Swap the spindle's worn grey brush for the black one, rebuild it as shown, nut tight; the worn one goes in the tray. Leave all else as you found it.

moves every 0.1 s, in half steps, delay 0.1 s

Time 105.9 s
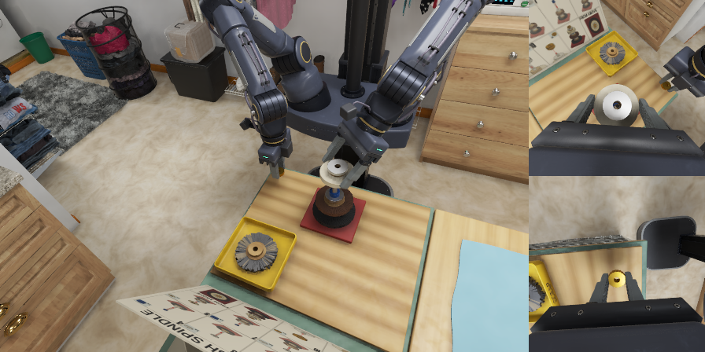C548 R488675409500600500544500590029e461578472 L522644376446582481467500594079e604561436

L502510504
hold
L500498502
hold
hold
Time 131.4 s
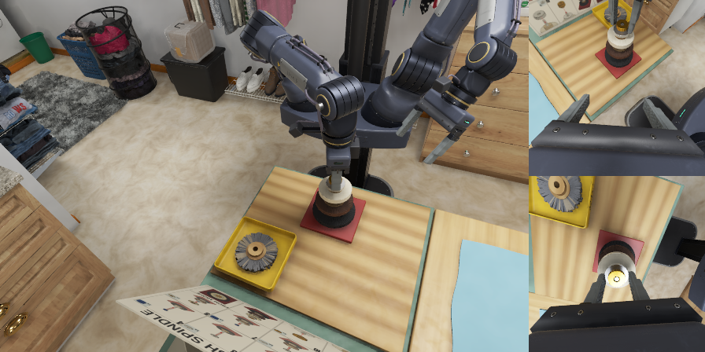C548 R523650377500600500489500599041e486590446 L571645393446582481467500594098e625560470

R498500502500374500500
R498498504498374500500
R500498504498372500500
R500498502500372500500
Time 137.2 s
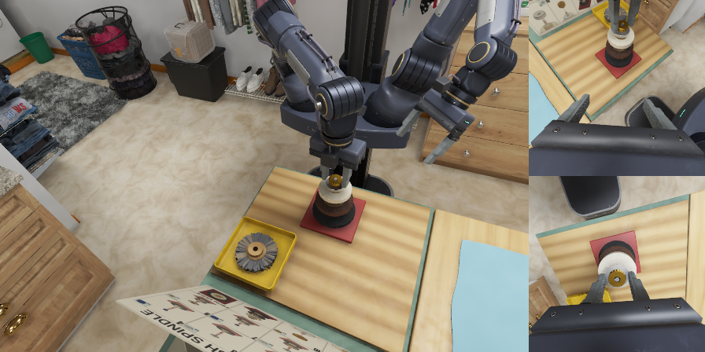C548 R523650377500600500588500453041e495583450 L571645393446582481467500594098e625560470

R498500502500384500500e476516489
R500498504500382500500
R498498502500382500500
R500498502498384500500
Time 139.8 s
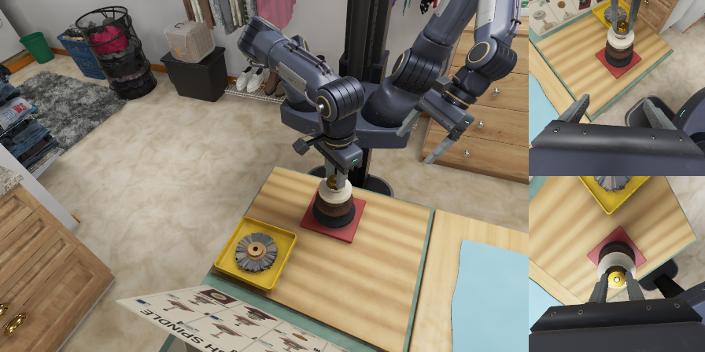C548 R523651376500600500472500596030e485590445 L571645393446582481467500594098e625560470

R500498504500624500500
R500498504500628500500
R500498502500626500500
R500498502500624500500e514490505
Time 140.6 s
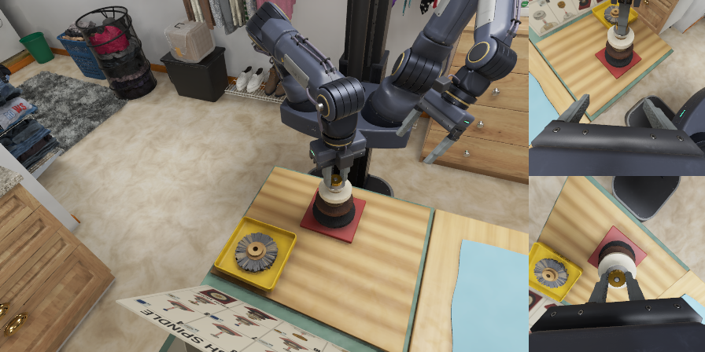C548 R523651377500600500600500507030e493584448 L571645393446582481467500594098e625560470

R498498502500624500500
R498498502498620500500
R498498502498596500500
R498498502500566500500
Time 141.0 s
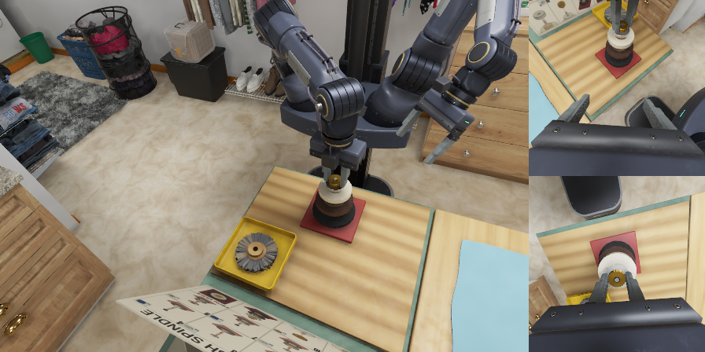C548 R524651377500600500571500430030e497582450 L571645393446582481467500594098e625560470

R498498504500550500500
R500498504500546500500e502500500
R500498504500546500500
R498498502500546500500
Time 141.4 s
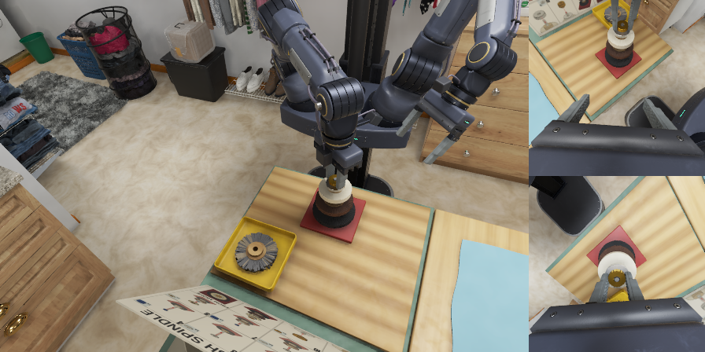C548 R524651377500600500541500409029e498581450 L571645393446582481467500594098e625560470

R498498502500548500500
R498498504500546500500
R498498504500536500500
R500498504500524500500
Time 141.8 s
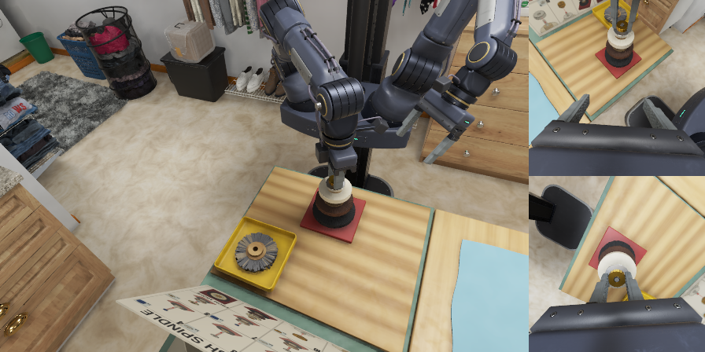C548 R523651376500600500512500401029e500581451 L571645393446582481467500594098e625560470

R500498504500496500500
hold
hold
hold
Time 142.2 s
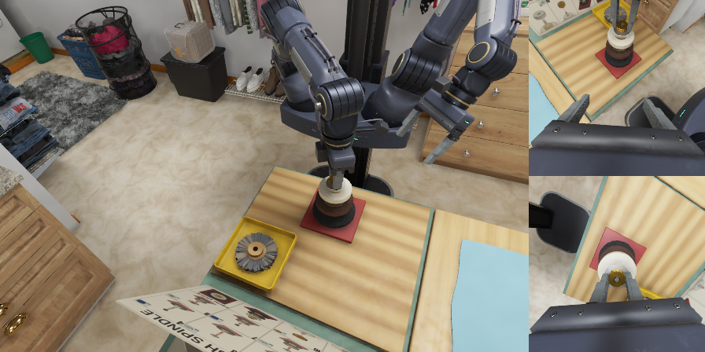C548 R523651376500600500510500401029e500581451 L571645393446582481467500594098e625560470

hold
R498498504500498500521
hold
hold
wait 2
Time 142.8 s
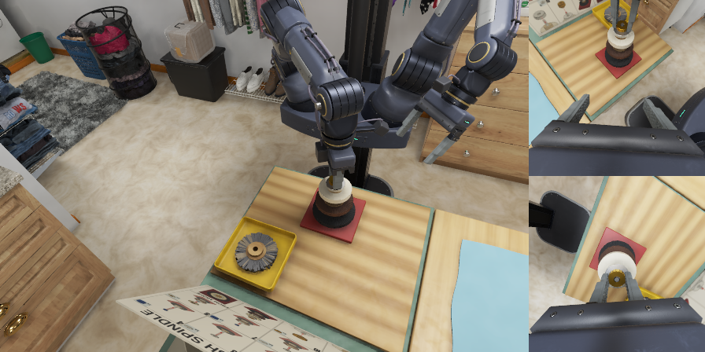C548 R523651377500600500511500401043e500581451 L571645393446582481467500594098e625560470

R500498502
R500496502500500500520
R500488502
R500474504
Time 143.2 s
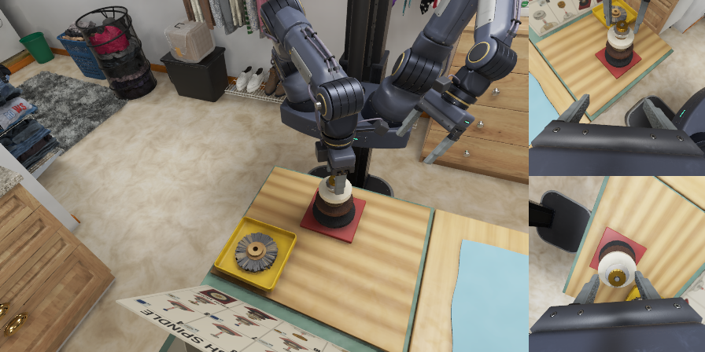C548 R523650377500600500511500401070e500581451 L571645393446582481467500594098e625560470

R496454508
R491438514
R483442529
R472458547
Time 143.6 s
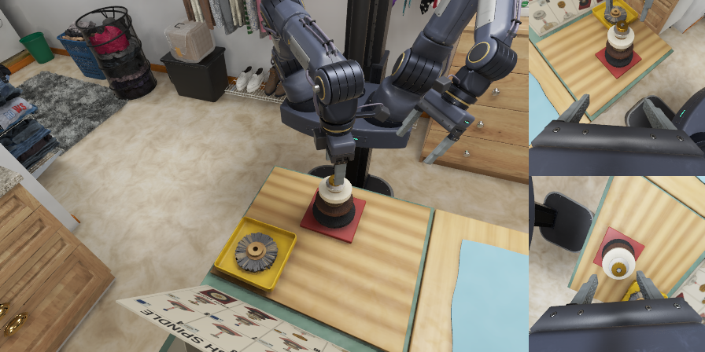C548 R522641378500600500511500401070e500579453 L571645393446582481467500594098e625560470

R457470570
R446476586
R444480596
R444480594
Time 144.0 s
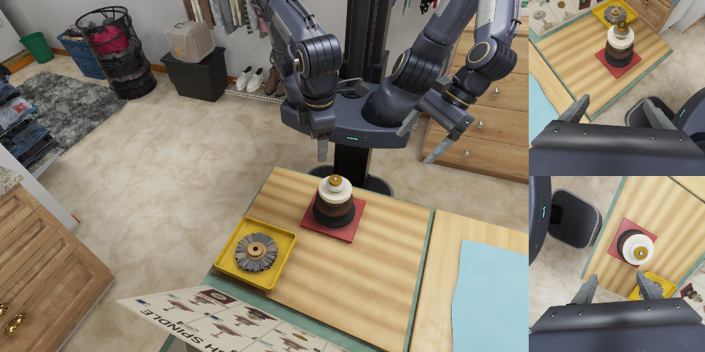C548 R514635392500600500511500401070e493569465 L571645393446582481467500595098e625560470

R446482588
R453484578
R466488557
R479492535
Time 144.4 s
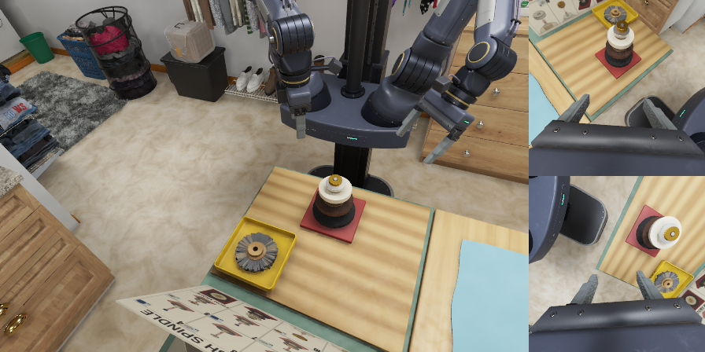C548 R503632410500600500511500401070e484561486 L571645393446582481467500595098e625560470

R491496518
R498498508
R500498504
hold
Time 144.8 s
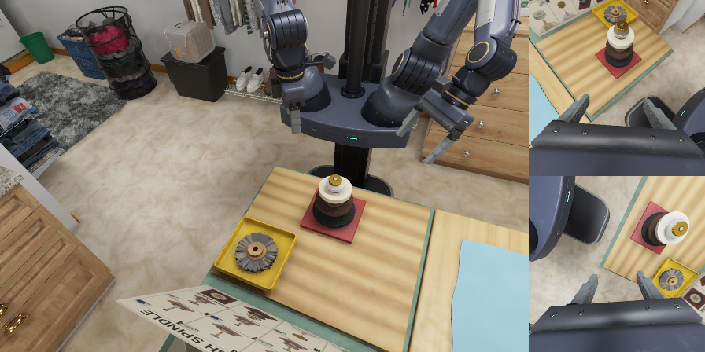C548 R501631412500600500511500401070e483560487 L571645393446582481467500594098e625560470

hold
hold
hold
hold
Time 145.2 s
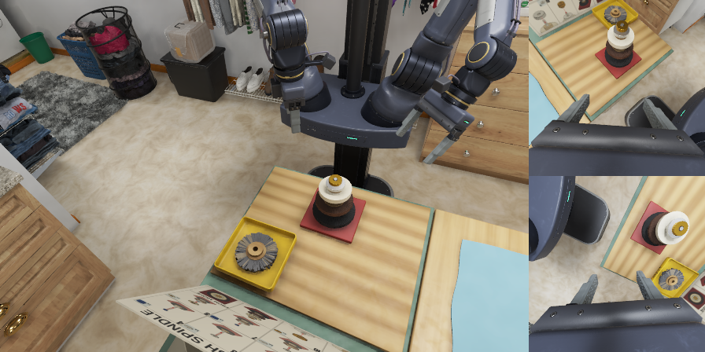C548 R501631412500600500511500401070e483560487 L571645393446582481467500594098e625560470

hold
hold
hold
hold
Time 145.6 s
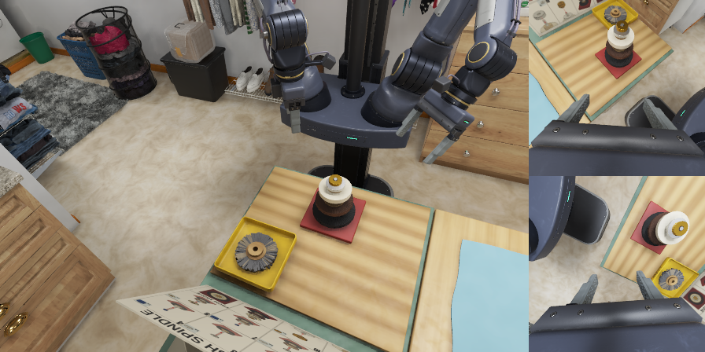C548 R501631412500600500511500401070e483560487 L571645393446582481467500594098e625560470

done
